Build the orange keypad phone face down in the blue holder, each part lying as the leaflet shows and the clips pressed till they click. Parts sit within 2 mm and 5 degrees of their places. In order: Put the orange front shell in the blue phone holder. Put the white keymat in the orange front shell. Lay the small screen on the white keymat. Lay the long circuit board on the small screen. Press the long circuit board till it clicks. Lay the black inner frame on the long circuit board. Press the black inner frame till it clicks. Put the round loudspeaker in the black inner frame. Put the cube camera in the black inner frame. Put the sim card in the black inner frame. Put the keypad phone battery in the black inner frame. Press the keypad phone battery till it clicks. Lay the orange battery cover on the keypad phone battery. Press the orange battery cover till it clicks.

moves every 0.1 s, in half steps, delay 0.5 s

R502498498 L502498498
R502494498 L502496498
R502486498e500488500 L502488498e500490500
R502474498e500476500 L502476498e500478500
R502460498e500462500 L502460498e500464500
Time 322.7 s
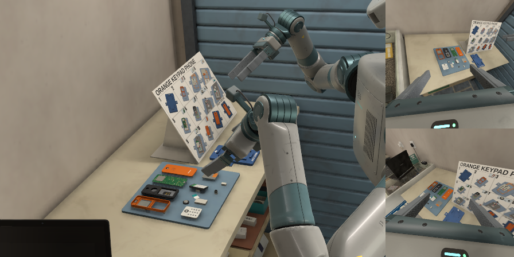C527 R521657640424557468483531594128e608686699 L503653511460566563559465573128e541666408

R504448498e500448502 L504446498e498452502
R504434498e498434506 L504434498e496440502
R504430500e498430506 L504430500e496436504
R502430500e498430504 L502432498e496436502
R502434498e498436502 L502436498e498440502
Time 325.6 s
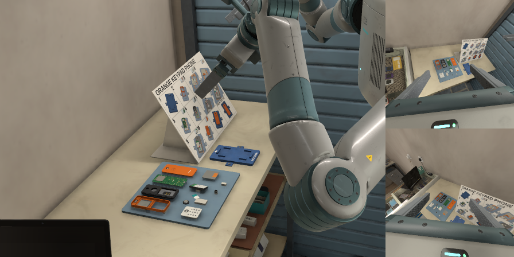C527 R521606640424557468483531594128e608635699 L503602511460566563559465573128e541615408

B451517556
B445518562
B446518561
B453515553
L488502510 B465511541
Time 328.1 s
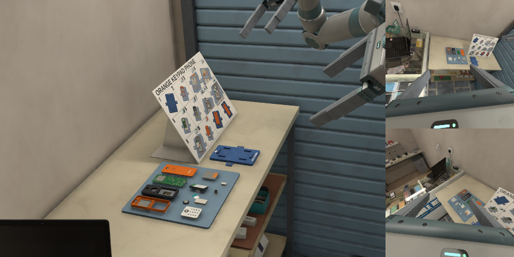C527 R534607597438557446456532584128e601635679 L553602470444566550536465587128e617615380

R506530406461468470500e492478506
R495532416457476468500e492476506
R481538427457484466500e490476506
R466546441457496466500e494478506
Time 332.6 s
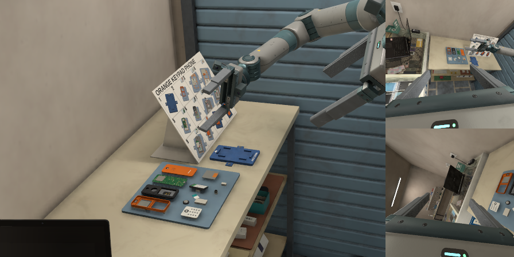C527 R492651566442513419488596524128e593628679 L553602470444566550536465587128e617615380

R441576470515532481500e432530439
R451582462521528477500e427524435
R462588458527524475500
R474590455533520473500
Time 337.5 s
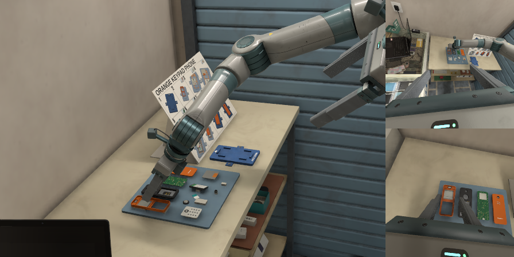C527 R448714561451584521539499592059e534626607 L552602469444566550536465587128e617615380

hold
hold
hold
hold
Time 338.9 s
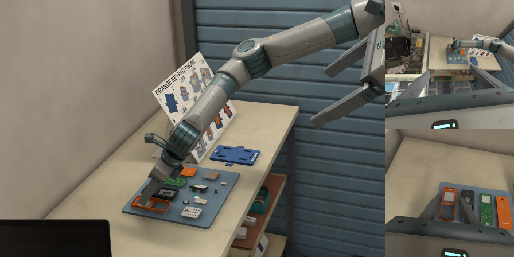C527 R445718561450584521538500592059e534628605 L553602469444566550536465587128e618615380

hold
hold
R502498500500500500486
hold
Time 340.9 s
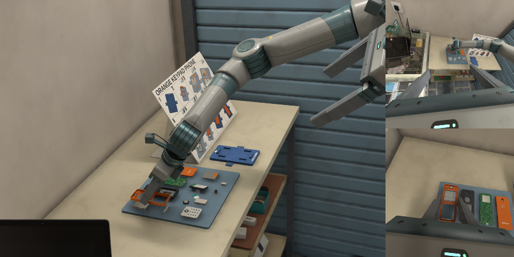C527 R446716562449584521538500592049e534627607 L553602469444566550536465586128e618615380

R612498611
R612500611
R614500611e572474609
R614500611
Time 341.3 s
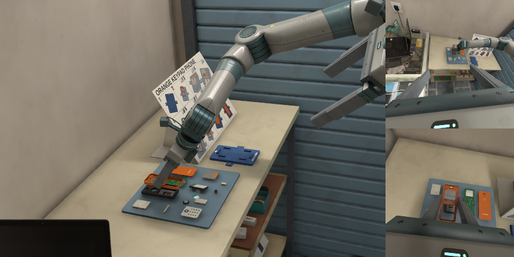C527 R458710574449584521538500592049e538622625 L553602469444566550536465586128e618615380

R614498611
R612498611
R612498611
R610502608
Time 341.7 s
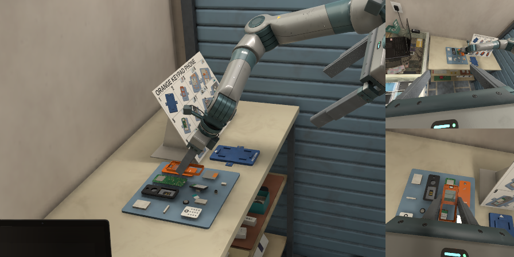C527 R475710591450584521539500592049e548620645 L553602469444566550536465586128e618615380

R604510602
R596518594
R579524575
R558524554
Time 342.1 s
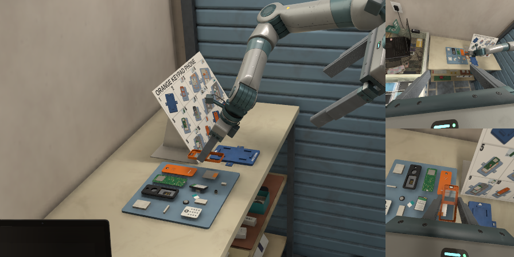C527 R490710606450584521539500592049e561615661 L553602470444566550536465586128e618615380

R535516531
hold
hold
hold
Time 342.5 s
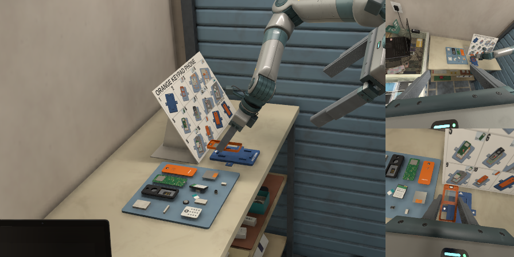C527 R508712624450584521539500592049e575610674 L553602470444566550536465587128e618615380

R504498500
hold
hold
hold
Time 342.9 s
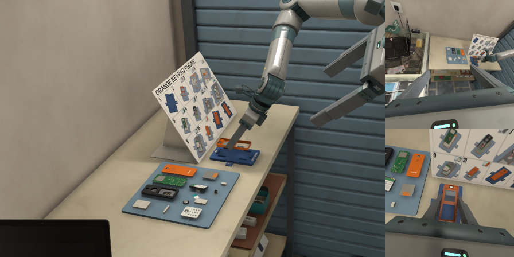C527 R515715631450584521539500592049e581609678 L553602470444566550536465587128e618615380

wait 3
R502512498
R502526498
R502538498500502500500
R502540500
R502536498
R502530500
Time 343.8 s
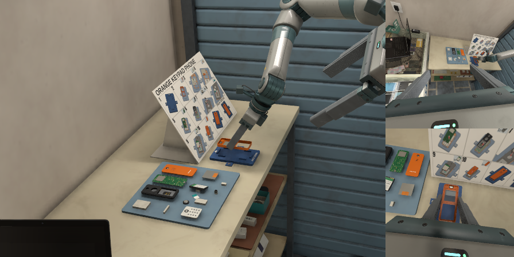C527 R515715631450584521539500592049e581608678 L552602470444566550536465587128e617615380

hold
R502508498500500500513
hold
hold
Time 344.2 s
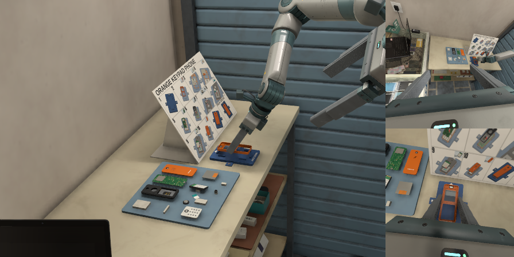C527 R515720631450584521539500592049e580611676 L553602470444566550536465587128e617615380

R502504498
hold
hold
hold
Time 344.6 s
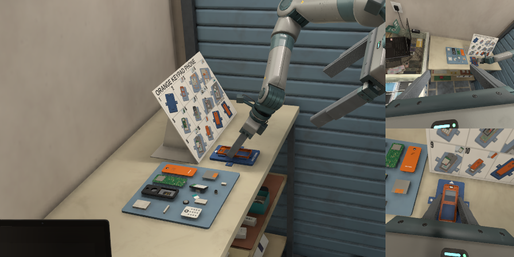C527 R515723631450584521540500592049e579613675 L553602470444566550536465587128e617615380

hold
hold
hold
hold
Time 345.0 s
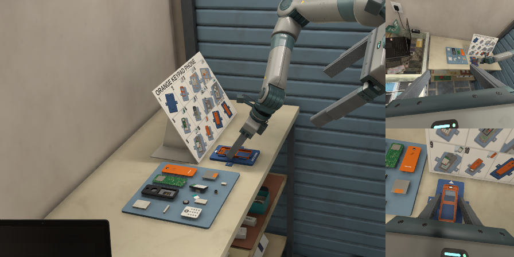C527 R515723632450584522540500592062e579613675 L553602470444566550536465587128e617615380

R502488498
R502470498
R500436498
R498410494
R489410468
R475428435500500500493e465496479
R458458400e428520451
R445480378
R441494366502498500500
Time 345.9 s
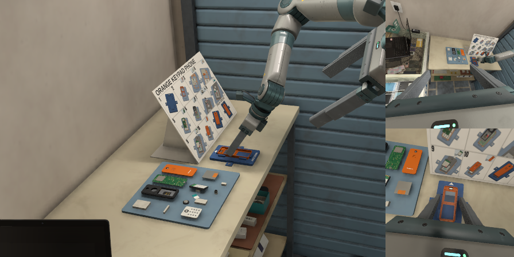C527 R515719631451584521540500592062e580611676 L552602470444567550536465587128e617615380

R441500364
R441502362
R441502362
R442502360
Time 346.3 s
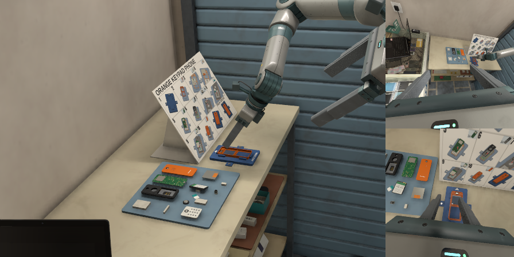C527 R511708622451584521540500592055e577609675 L553602470444566550536465587128e617615380

R442502360
R440502359498500500500e421528375
R440502359
R441504362
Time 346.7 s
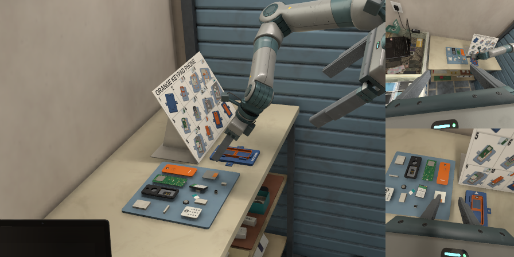C527 R501709601451584522539499592055e562616662 L552602470444566550536465587128e617615380

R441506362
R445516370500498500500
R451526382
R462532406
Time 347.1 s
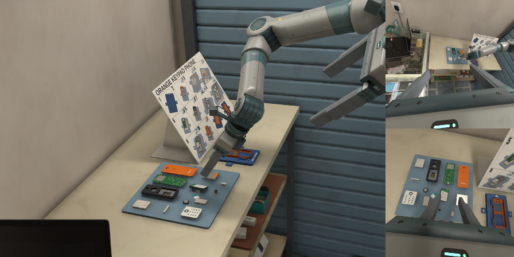C527 R491710580451584522539499592055e549623644 L552602469444566550536465587128e617615380

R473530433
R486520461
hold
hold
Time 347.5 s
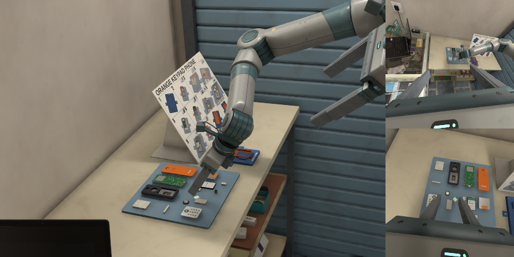C527 R482712559451585521539499592055e539626624 L553602469444566550536465587128e618615380

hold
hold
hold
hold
